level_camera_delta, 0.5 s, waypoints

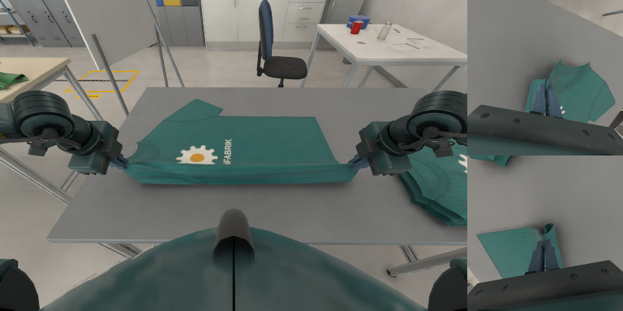R 324 369 292, 0 96 29, -1 29 -96, 5. L -299 369 296, 1 95 30, 1 -30 95, 4. Base. Head 0 49. Camera 1261, 0 75 66, 100 0 0

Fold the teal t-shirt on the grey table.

R499514460500500500501 L499516461500500500496 B500500500
